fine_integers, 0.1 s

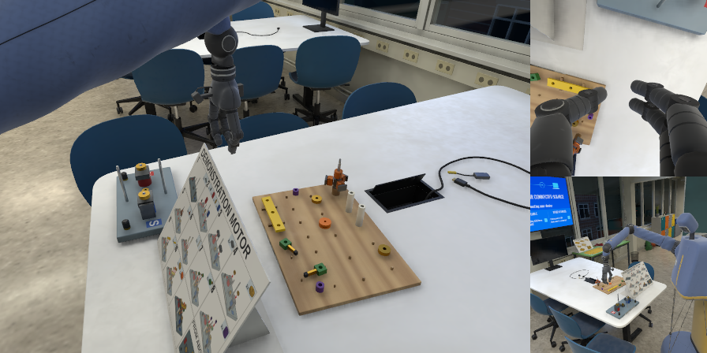R 801 -188 193, 0 1 -100, 51 86 1, 34, tips 0 -29 177, 15 27 178, -15 28 178. Base. Camera 123 -710 650, 71 42 -56, 51 -86 -1
80051,-18762,19331,-8314,-30237,-209,3419,0,-2917,17664,1517,2740,17838,-1517,2766,17795,0,0,0

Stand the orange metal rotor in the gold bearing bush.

83728,-22802,19462,-7655,-30513,-128,3357,0,-2930,17662,1517,2761,17842,-1517,2717,17802,4,-11,-1
